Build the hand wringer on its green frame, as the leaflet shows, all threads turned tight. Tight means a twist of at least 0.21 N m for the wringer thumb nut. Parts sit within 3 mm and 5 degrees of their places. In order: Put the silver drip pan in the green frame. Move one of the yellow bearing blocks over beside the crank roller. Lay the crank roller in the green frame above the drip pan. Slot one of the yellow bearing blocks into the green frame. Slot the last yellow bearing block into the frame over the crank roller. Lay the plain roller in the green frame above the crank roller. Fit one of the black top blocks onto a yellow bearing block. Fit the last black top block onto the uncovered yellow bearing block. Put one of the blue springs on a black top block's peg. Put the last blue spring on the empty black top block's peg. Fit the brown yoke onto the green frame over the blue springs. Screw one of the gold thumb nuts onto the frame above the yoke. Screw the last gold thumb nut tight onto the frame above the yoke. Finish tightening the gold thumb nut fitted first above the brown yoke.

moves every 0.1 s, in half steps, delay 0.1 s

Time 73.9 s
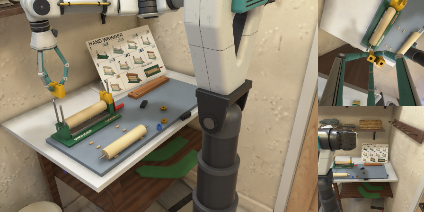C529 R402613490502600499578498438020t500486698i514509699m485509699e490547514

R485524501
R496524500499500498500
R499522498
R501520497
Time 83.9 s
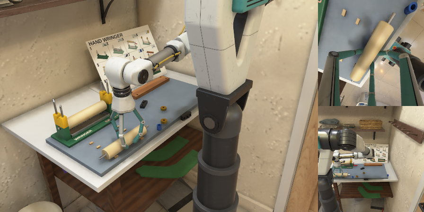C529 R466664475500600500578500438045t500465699i520517697m480517697e536582532

hold
hold
hold
R499494496
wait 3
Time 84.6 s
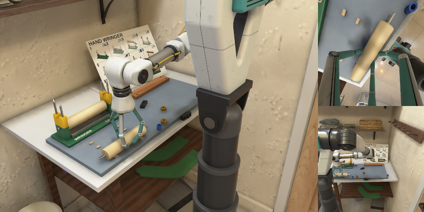C529 R466664475500600500578500438042t500466699i518516697m483517697e536582532

R497480499
R494462502
R482442513
R468428523
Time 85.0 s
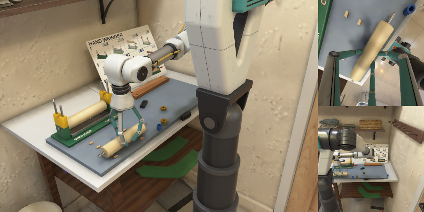C529 R465662475500600500578500438042t500466699i518516697m483517697e536581532

R450414538
R433404549
R423400557
R421398562
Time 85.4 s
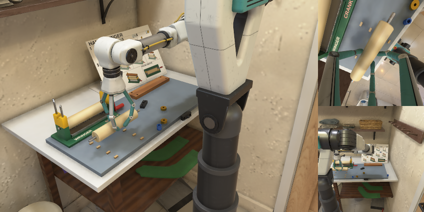C529 R456647482500600500578500438042t500466699i518517697m483517697e531574535

R419396563
R419396563
R419396561501500502500
R422400560
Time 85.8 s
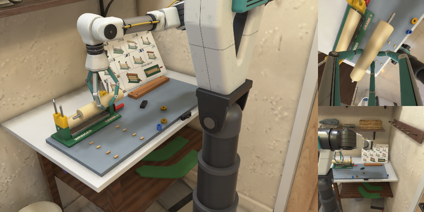C529 R442631493500600500578500438042t500466699i518516697m483517697e524563537

R432412552
R444430543
R458450531
R468468523
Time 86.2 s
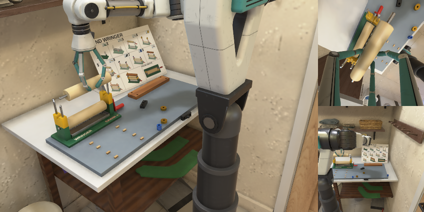C529 R431617503500600500578500438042t500466699i518516697m483517697e517554537

R475480518
R477490518
R475494518
R474500516
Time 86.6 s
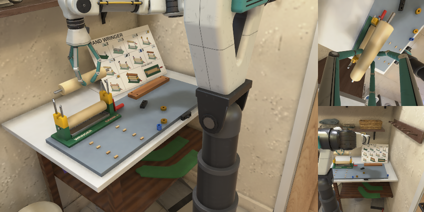C529 R427615506500600500578500438042t500466699i518516697m483517697e514551536

R479514512
R486532508
R493562503
R497582499e503532490
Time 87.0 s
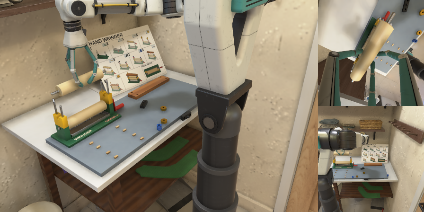C529 R423617509500600500578500438042t500466699i518516697m483517697e512552534

R501582497
R501564497
R501538497
hold
